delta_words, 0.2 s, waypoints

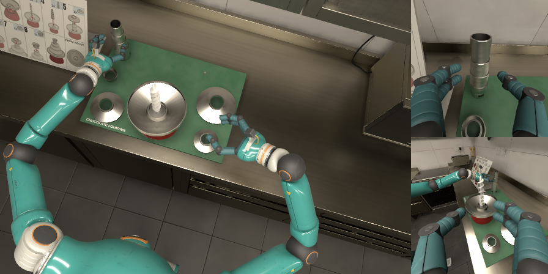R 107 915 341, -76 34 55, 59 0 81, 49, tips 0 -34 146, 12 33 146, -12 33 146. L -252 1078 720, 27 34 90, 96 1 -29, 66, tips 0 42 146, 12 -41 147, -12 -41 147. Base. Camera 2090, 7 94 33, 100 -8 0

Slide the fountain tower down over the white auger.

R right 0 open 1t500500500i500500500m500500500 L right 6 down 4 away 16 tipnear 1 open 1t500500500i500500500m500500500 B500500500
